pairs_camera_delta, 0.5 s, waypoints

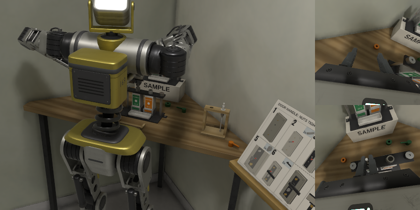R -97 -118 1725, 21 34 92, 94 19 -28, 9. L -303 -107 1747, 4 20 98, 100 8 -6, 60. Base. Camera 848, 5 -89 -45

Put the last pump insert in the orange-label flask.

R: position x=-1 y=+13 z=+6 grip=+17 | L: position x=+0 y=+0 z=+0 | base forward=+0 left=+0 turn_left=+0.0
